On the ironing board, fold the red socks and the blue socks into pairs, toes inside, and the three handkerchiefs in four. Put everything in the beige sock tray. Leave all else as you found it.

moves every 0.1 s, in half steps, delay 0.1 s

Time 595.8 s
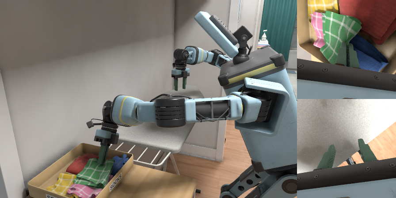C519 R550616616500600499583500556056e615573657 L453645456480586453533551579005e518578430

Le499494503
L501498502500500500509
L501498504
L503498501499500498509
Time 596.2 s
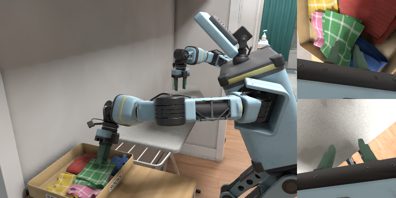C519 R550616616500600499583500556056e615573657 L453645457479585452533552579031e518578431

L503498501
L501498504
L502494508502500499500
L506492511
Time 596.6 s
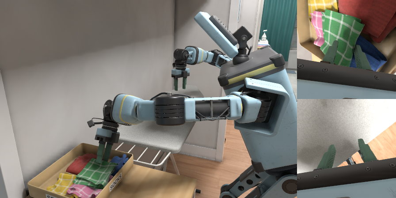C519 R550616616500600499583500556056e615573657 L453645457480586452534552579040e517578431

L506492511504500499500
L504492513504500499503
L504490513504500499500
L506490513504500499500
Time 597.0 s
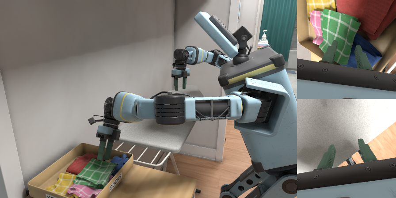C519 R550616616500600499583500556056e615573657 L455643460481587454534550580043e517577431

L506492513
L506490511504500499500
L503478510509500495500
L502464508515500493504
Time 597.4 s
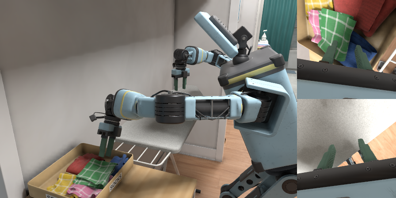C519 R550616616500600499583500556056e615573657 L456641462481588456534547581043e518576431

L502458506517500493500e508476487
L504458505517500493500e508478487
L504458507517500493500
L502458506517500493503
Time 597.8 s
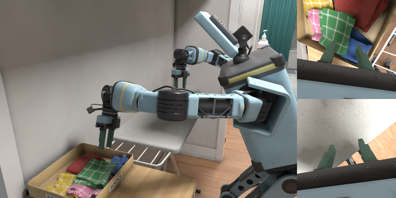C519 R550616616500600499583500556056e615573657 L456631464487594469537534586047e519572429

L502458506517500493500
L502460506515500495500
L501476504510500497500
hold
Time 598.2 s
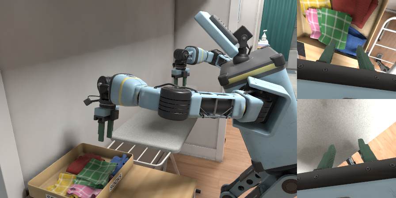C519 R550616616500600499583500556056e615573657 L457622465491598480538522590050e520570427

hold
hold
hold
R503498501500500500503 L509492503502500499505
R504496501500500500510 L521484506504502499512
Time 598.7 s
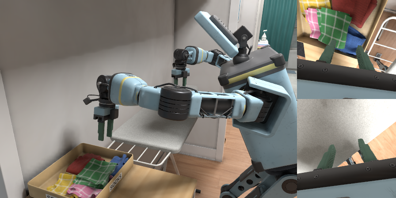C519 R550616616500600499583500556056e615573657 L457622466492598481538521590050e520569426

R506494500500498500500 L527478506504504499500
R509494501500498500509 L534476508503504497523
R511492503502498499500 L543472511507504496500
R513490502502496499514 L552466513509506495529e518486471
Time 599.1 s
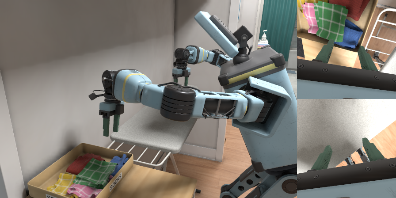C519 R552615617500600500582500557075e616573657 L464617467493598484541517590066e522568423

R515488501500494500500 L564466515509508495500e521482468
R518486503500494500507 L575468518509508495508
R520484502501494502500 L583470518509508495500
R521488502500494500506 L586480514508506493507
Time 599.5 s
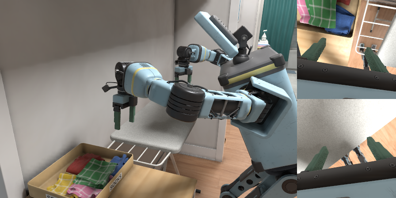C519 R555612617500600500580500560095e619572658 L479609471495599491547510588095e527565416

R521488502500494500500 L585482515507506496500
R519488500500494500504 L582484514505506496504
R517488501500494500500 L578488513505506496500e520492477
R516490499500496500503 L568492510505506494500
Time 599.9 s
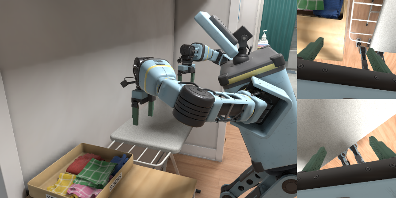C519 R559609617499600500577500564105e622572659 L495606474497600496550505586106e531565409

R515492500500496500500 L557496507505504494500
R511494501 L546496506503502497504
R508496499499498498500 L537500505501502497500
R506496500499498498500 L528500504501502497500
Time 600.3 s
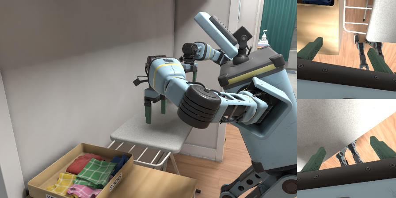C519 R563607617499600500575500566108e625573659 L509604476499600499553501585110e534564405

L516500503502502499500
hold
L500500500
hold
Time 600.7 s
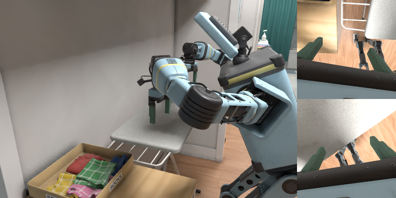C519 R563607617500600500575500567108e625573659 L512604476500600500554500584110e535564404

hold
hold
hold
hold
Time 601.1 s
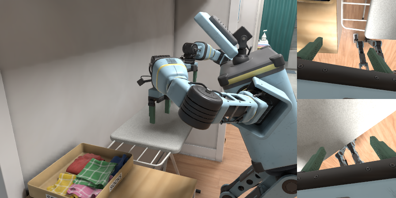C519 R563607617500600500575500566108e625573659 L512604476500600500554500584110e535564404

hold
hold
hold
hold
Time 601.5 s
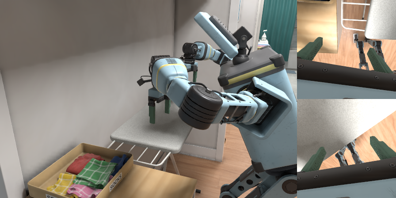C519 R563607617500600500575500566108e625573659 L512604476500600500554500584110e535564404

done
